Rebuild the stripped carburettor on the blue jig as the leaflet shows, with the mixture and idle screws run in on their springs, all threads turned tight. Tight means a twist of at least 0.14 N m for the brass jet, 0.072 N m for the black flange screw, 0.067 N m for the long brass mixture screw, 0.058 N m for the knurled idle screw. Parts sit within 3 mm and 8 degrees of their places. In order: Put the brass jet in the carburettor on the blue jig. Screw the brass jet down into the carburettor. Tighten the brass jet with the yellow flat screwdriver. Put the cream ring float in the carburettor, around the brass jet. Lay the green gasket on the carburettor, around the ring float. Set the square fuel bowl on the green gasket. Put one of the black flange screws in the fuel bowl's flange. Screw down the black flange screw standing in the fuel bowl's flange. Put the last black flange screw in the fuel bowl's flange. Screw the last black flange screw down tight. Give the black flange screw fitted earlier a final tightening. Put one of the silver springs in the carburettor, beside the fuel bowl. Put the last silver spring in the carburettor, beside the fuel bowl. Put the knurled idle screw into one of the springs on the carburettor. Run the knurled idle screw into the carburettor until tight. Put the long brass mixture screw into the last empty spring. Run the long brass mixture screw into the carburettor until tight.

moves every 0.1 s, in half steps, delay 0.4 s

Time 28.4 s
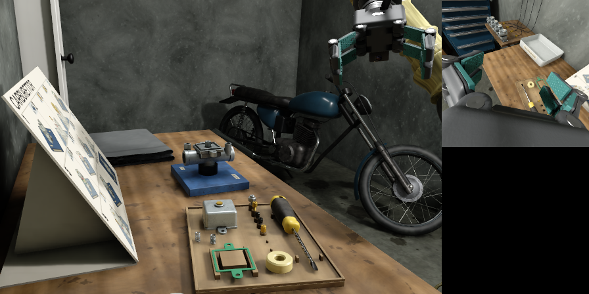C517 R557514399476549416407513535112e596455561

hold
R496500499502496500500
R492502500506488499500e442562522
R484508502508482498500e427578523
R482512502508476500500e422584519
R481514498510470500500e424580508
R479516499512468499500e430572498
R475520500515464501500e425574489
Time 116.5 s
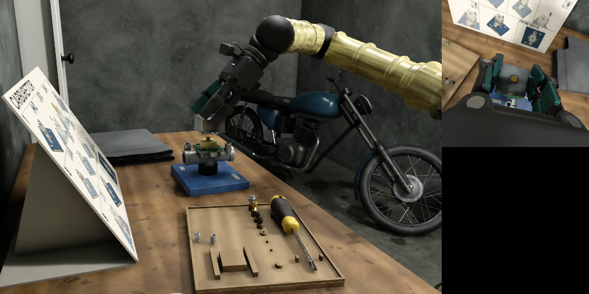C517 R491545466436573476466501594055e582509588

R500516500
R501504498
hold
hold
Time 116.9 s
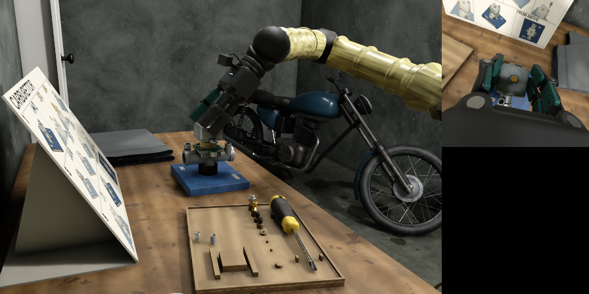C517 R490551469436573476465500594055e584512590

hold
R500500498
R501504498
R501506498e496512499
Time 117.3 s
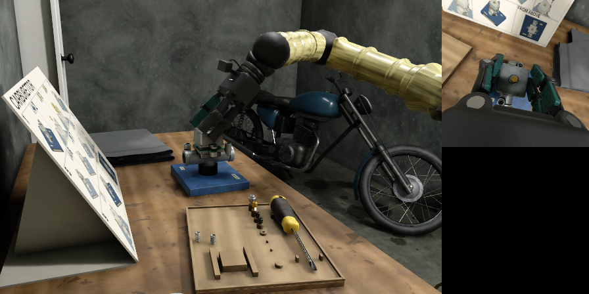C517 R490554469436573476465500594055e584513590

R500508500e499512502
R500508500
R501504498
R501502498
hold
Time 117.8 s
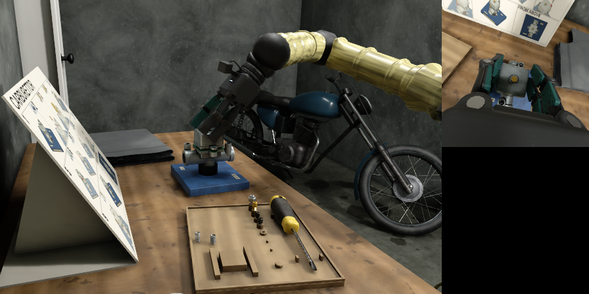C517 R491555469436573476465500594055e584514590

hold
R501502498500500500510
hold
hold
hold
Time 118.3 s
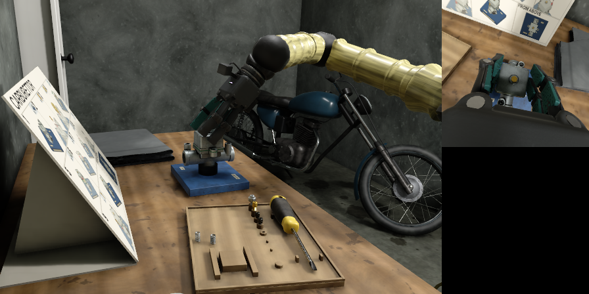C517 R490556469436573476465500594055e583514590

R500498500
hold
hold
hold
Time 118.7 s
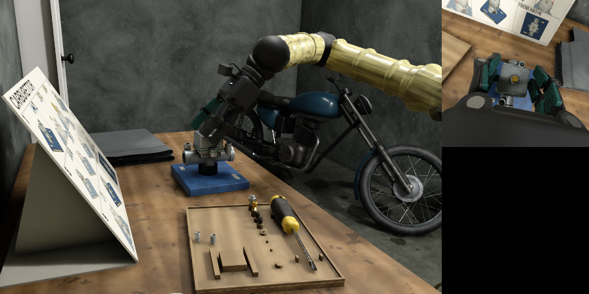C517 R491556469436573476465500594065e583514590

R500480498
R501460496500502500500
R509454479501512496500
R519462458504524489500
R525482434504538483500e420444423
R533504416504550474460e396442393
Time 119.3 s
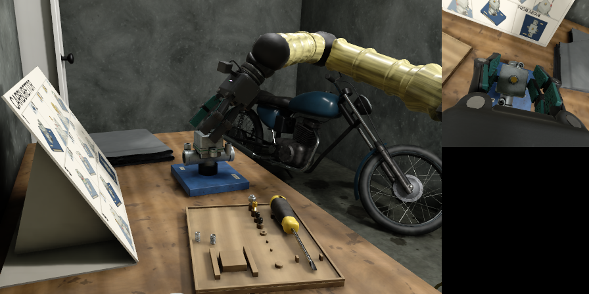C517 R490554469436573476465500594065e583514590

R535520407503556470460e388450375
R538526400499560469460e394456365
R540532400495562468500e406464366
R542538400493562469500e418476372
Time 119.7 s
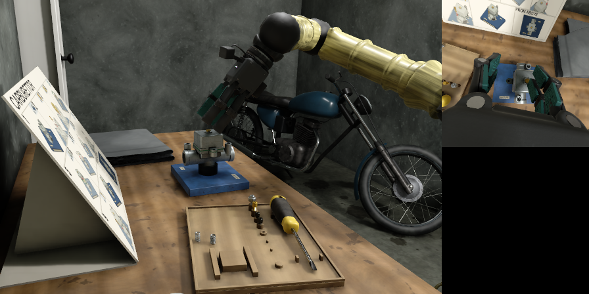C517 R494547461438578487481501598065e574504580

R540542400489562470460
R540544402483562471477
R539546406479560474500
R540546408478560476500
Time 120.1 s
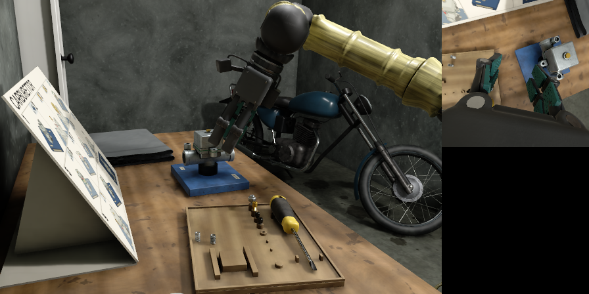C517 R502552441457590510525501597061e553494553

R536544417479554480500e466534453
R529538433480544486500
R523534451481534490500
R516528463486524493500
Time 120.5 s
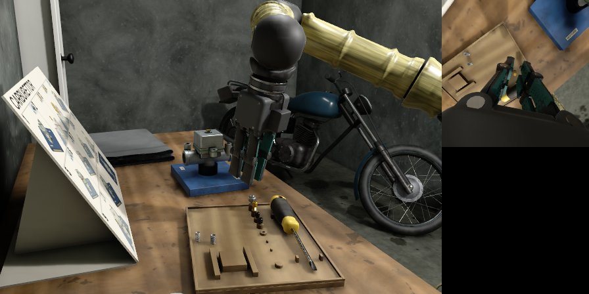C517 R511561420483598514566500575017e540494531

R509518479491514496500
R502508493
hold
hold
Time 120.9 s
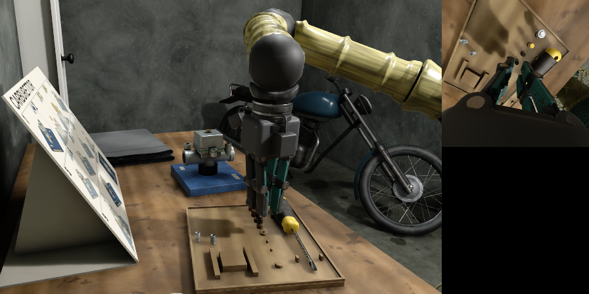C517 R518570405498600504588500548017e534500522

R500512500
R500522500
R500524502
R500518500
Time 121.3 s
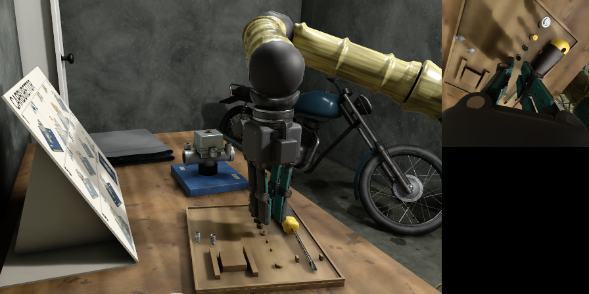C517 R519573402500600500591500542017e533502521

hold
hold
R500500500500500500483
hold
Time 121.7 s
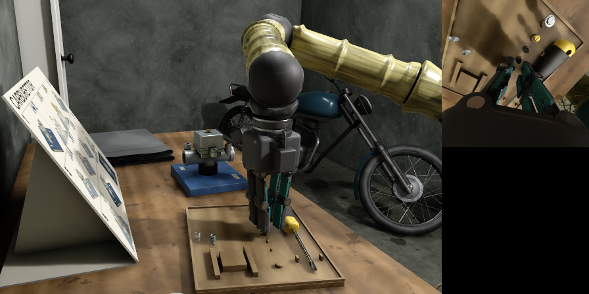C517 R519576403500600500591500542017e532503522

hold
hold
hold
hold
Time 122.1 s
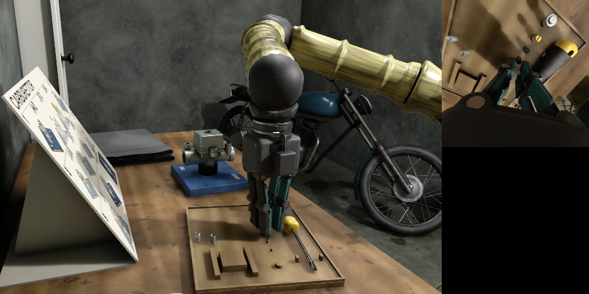C517 R519578403500600500591500542008e532504521

R500480502
R496458509e509486510
R488446536500494500500e517488535
R478448565500490500500e527492559
R469452586500488500500e534496574
R465452595502486500500e537500579
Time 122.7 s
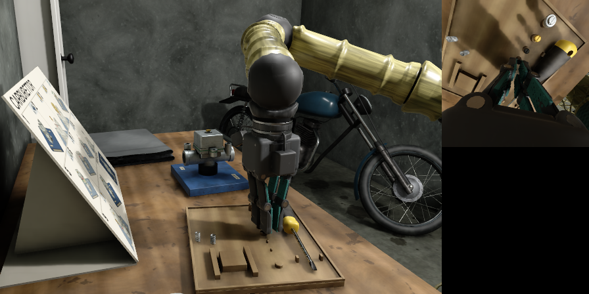C517 R519576403500600500591500542008e533503522

R464456597502484500500e539502579
R462460600502484500500e541504577
R463464601502484500500e542506572
R462466600500484502500e543508568
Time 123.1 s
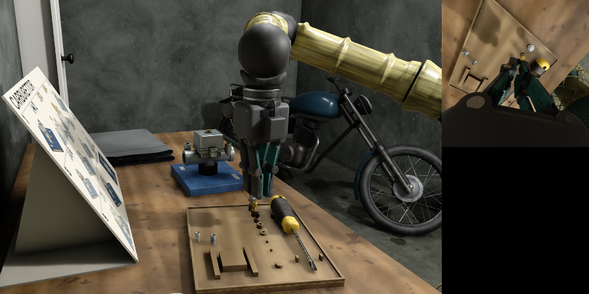C517 R514565415500600500588500548008e538501534

R466472590500486502500e539510559
R472480579502488500500e532510546
R479494557502490500500e522510532
R485506539e516510523
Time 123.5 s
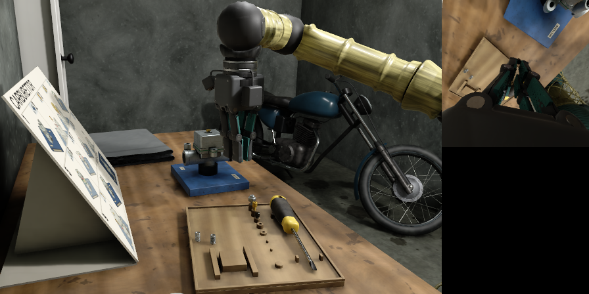C517 R506556437500600500581500558008e547502550

R492518518502498501500e505512511
R499526504
R501520498
hold
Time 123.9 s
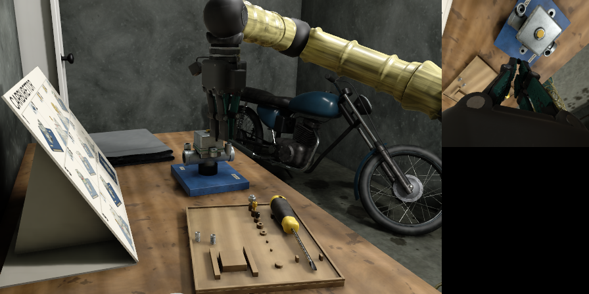C517 R500552453500600500576500565008e554505562

hold
R502498500500490500500
R504500499500484498500
R504506499500488498500
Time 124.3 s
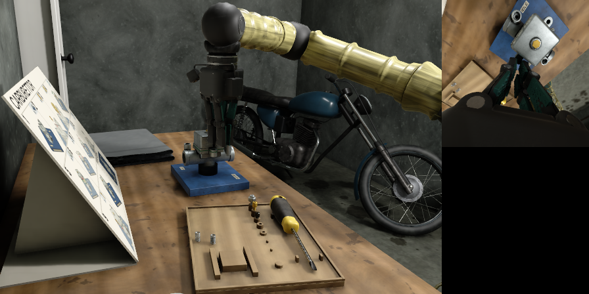C517 R499556457500600501575500566008e555507563

R500514500500496500500
R500518500
R502516500
R501508498
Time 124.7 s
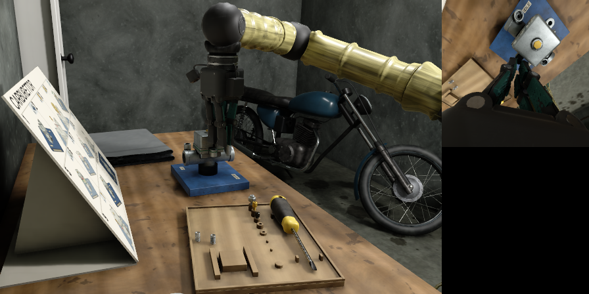C517 R499556457500600500571500571008e555507563

hold
hold
R494502493498544499500
R487502489498588499500e495488489
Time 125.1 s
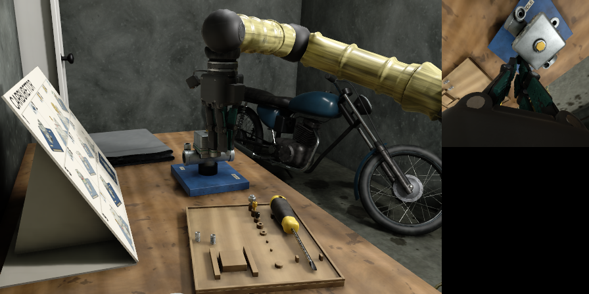C517 R499559457500600500569500572008e555509564

R481502490500604498500e492488485
R480502494498606500500e497482488
R485500495498578500500e501486494
R493496498498536500500e502494500
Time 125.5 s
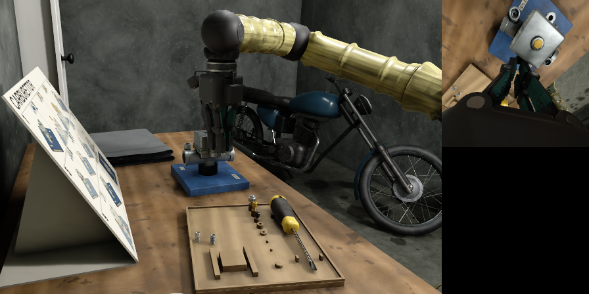C517 R498559456500600500584500555008e555508563

R498494499
R500494498500500502500
hold
hold
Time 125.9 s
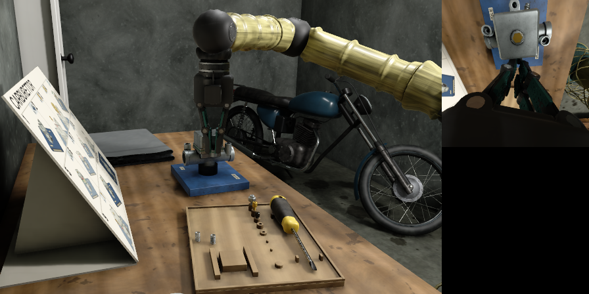C517 R495559455501600500600499494008e554504561

R500496498
R500498498500500500510
R500498498500500500504
hold
hold
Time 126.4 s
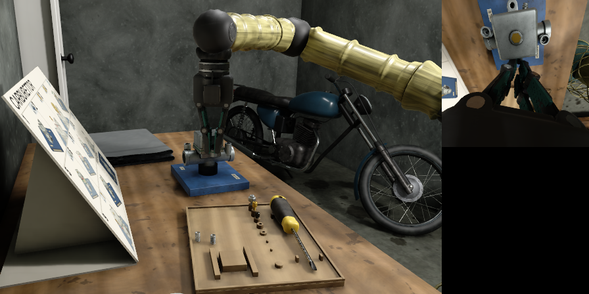C517 R495559455500600500600500493008e554504561

R502500500500492500500
R510500500500456500500
R519500502500416502500e500520508
R522502505500398502500e503522514
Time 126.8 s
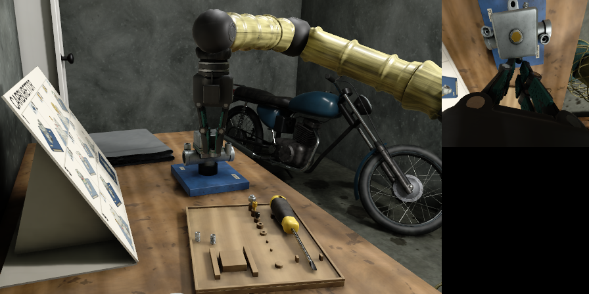C517 R495559455500600500600500493012e554504561

R518506508502396500500e503522514
R512504507502422500500e502516510
R506502501500464500500
hold
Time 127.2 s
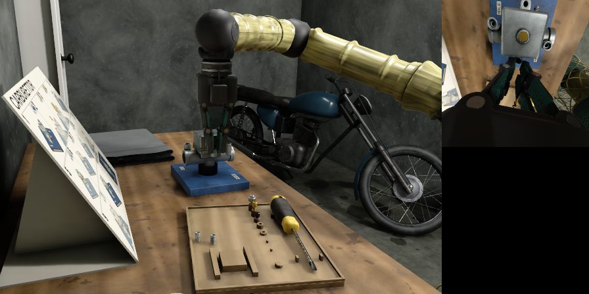C517 R497559455500600500597500525012e554506562

hold
R500500498500508500488
R493500496500544500500
R486498491500584500500
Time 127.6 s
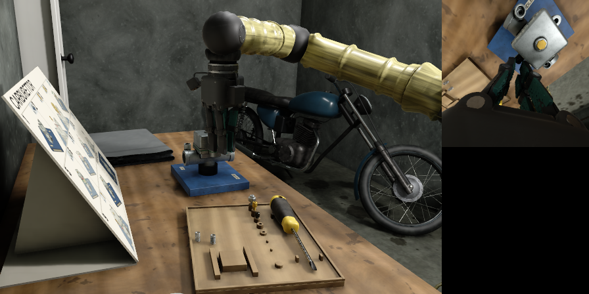C517 R500560457500600500569500572012e555509564

R482498492500606498500e494482485
R480498494500606500505e495486487
R491498498500552500504
R509498502500466502500
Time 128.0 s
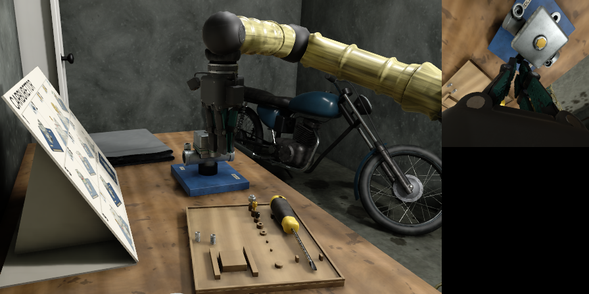C517 R499560456500600500574500568008e554508563

R517500504500410502500
R518500508500396500500e503522514
R514500507500416500488e503522514
R502500501500490500500e498506499
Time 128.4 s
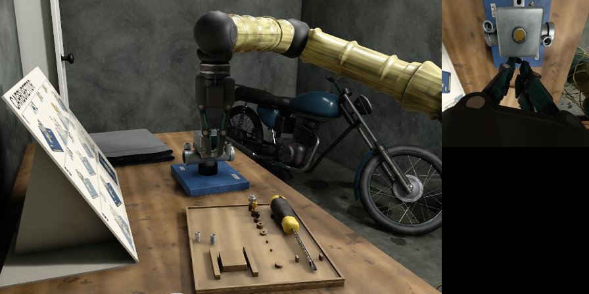C517 R496560455501600500600499504013e554505561

R490500492500564500500e495488489
R483500490500600500500e494480485
R480500493500608500505e497480488
R491500498500554500504
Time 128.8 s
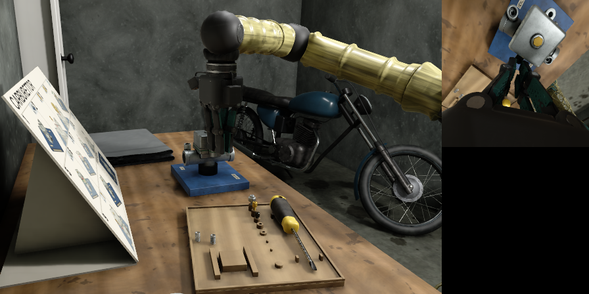C517 R499560456500600500577500564008e555509563

R508500500500466500500
R517500504500410500500
R518500508500396500500e504522516
R514498507500416500488e503522514
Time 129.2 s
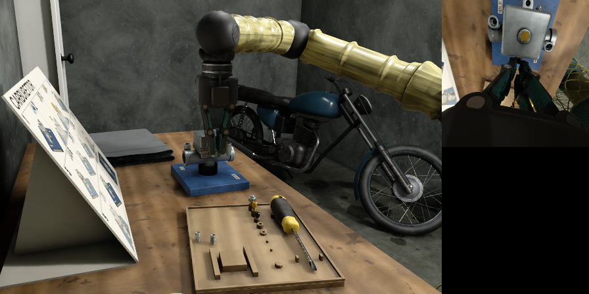C517 R496560455500600500598500519008e554505561

R502500500500492500500e500504502
R490500492500566500500e495488489
R483500490500600500500e494480485
R482500492500606500505e497480488
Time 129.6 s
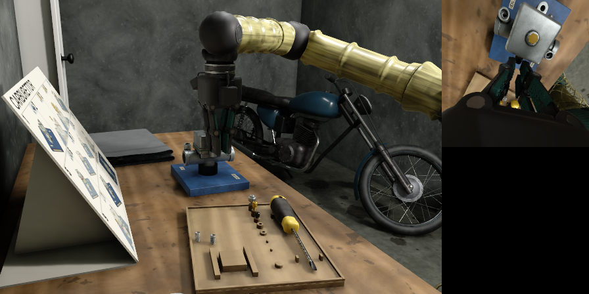C517 R499560456500600500585500553012e554508563

R491500496500552500500
R506500501500466500500
R517500504500412500500
R520500507500396500500e506520517
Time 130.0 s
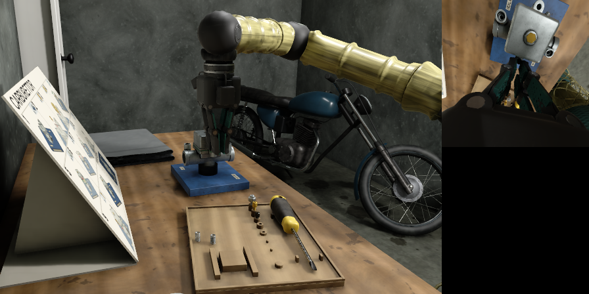C517 R497560455500600500596500528008e554506562

R514498507500416500487e503522514
R500498502500490500500e501506504
R490500492500566500500e496488491
R484500492500600500500e494482485
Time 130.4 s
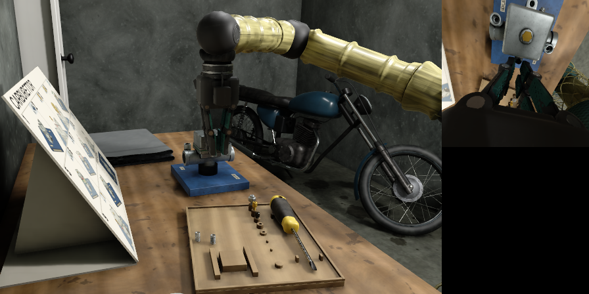C517 R497560455500600500597499526013e554506562

R480500494500606500505e497480486
R491500498500552500500
R508500500500466500500
R517500504500412500500
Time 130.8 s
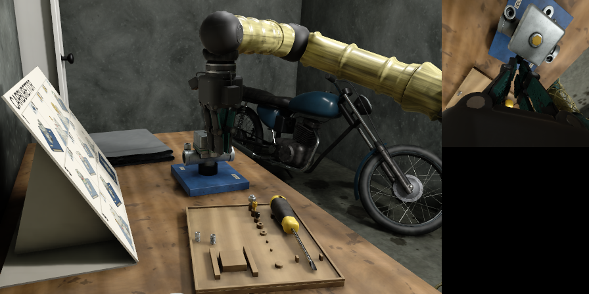C517 R498560456500600500589500547008e554508562

R518500508500398502500e503522514
R514498507500416502487e503522514
R502500500500490500500e500502502
R490500492500566498500e495486489
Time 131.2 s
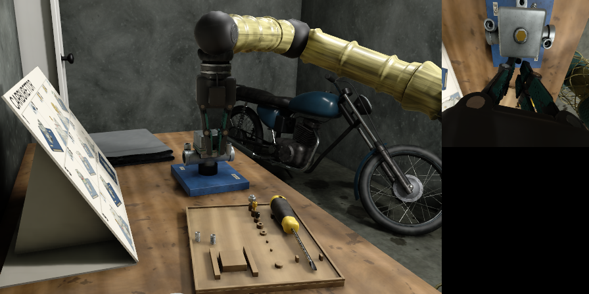C517 R496560455501600500600499509013e554506561

R483500490500600498500e494482485
R482500492500606500505e497482488
R491500496500552500504
R506498501500466500500
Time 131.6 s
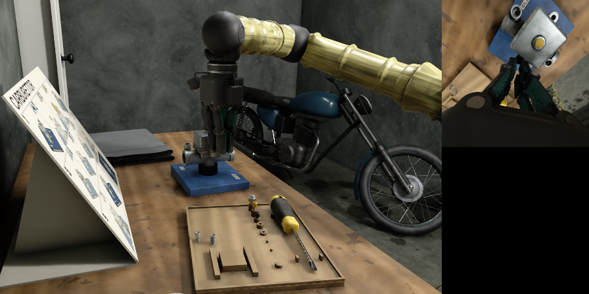C517 R499560456500600500576500565008e554508563

R517500504500410500500
R520500507500396502500e506522517
R514498507500416502488e503522514
R502500501500490500500e500504502
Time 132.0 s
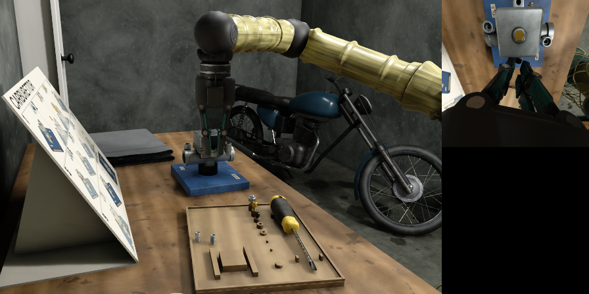C517 R496560455500600500600500503013e553505561

R490500492500566498500e496488491
R484500492500600498500e494482485
R480500494500608500505e497480488
R491500498500554500504
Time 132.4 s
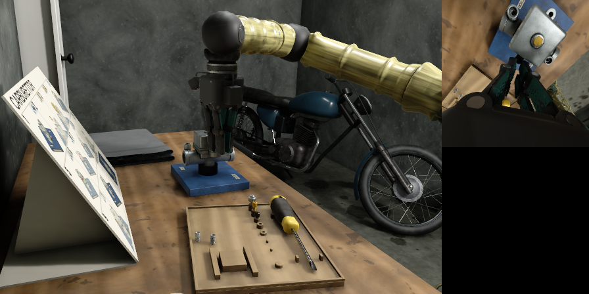C517 R499560456500600500576500565008e554509563

R506500501500466500500
R517500504500412500500
R518498506500398500500e504524516
R514498507500414502488
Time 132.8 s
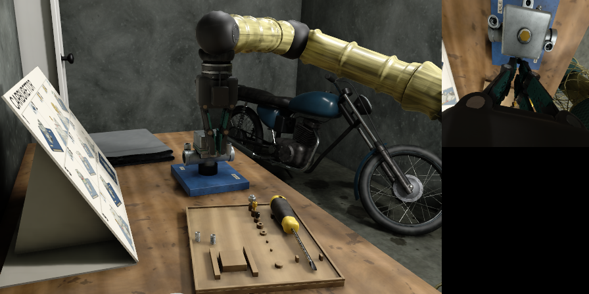C517 R497560455500600500598500519008e553506561

R502500501500490500500
R490500492500566498500
R484500492500600498500e495482487
R480500494500608500505e495484487
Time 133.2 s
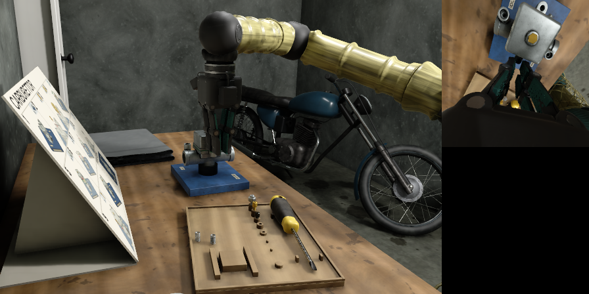C517 R499560456500600500585500553012e554508563

R491500498500554500500
R508500500500466500500
R517500502500410502500
R518500506500398502500e503524514
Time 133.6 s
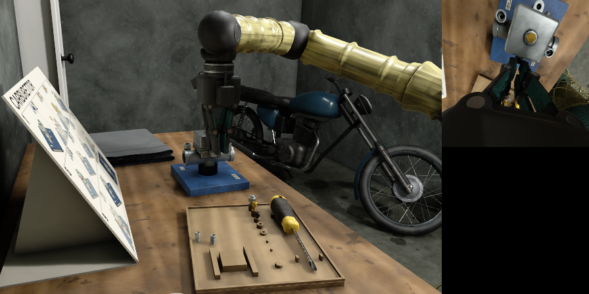C517 R497560455501600500596499528008e554506562

R514498507500418500487
R502500501500490500500
R490500492500564500500
R483500490500600498500e494482485
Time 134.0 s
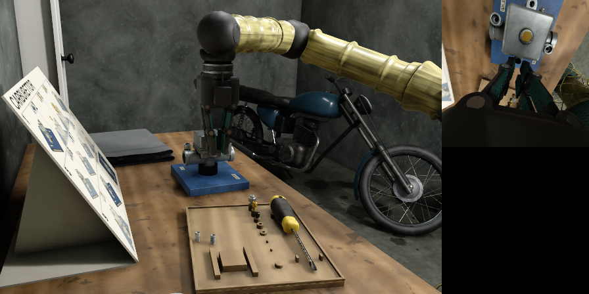C517 R497560455501600500596499527013e554506562

R480500494500608498505e495484487
R491500498500554500504e499492496
R508498498500466502500e501508506
R517500502500410502500e503518512
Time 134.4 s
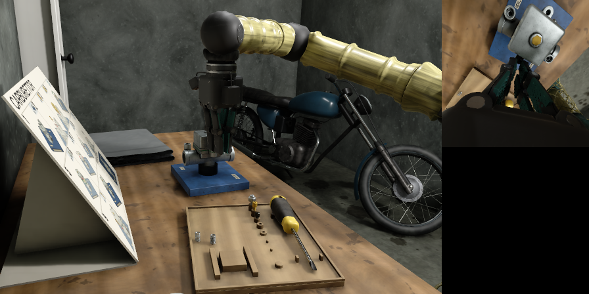C517 R498560456500600500588500547008e554507562

R518500508500396500500e506520515
R514500509500416500488e505516513
R502500500500490500500e500502502
R492500492500564500500e495488489
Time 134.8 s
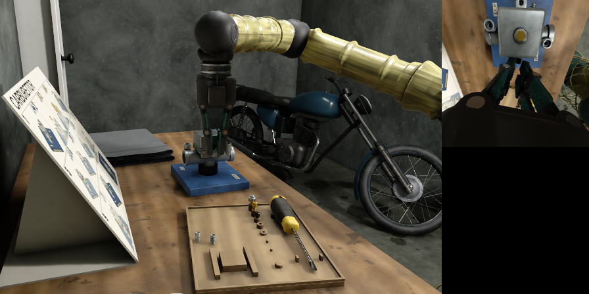C517 R497560455500600500599500517012e554506561

R483500490500600498500e494482485
R482500492500608498505e497480488
R491500496500552500504
R506498501500464502500
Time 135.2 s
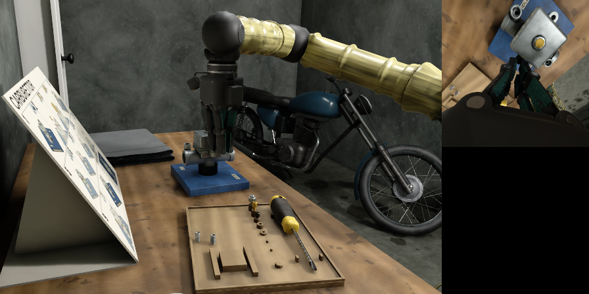C517 R499560456500600500579500561008e554509563

R517498504500410502500e503518512
R520500507500398500500e504524516
R514500509500416500488e505518513
R502500500500492500500e500502502
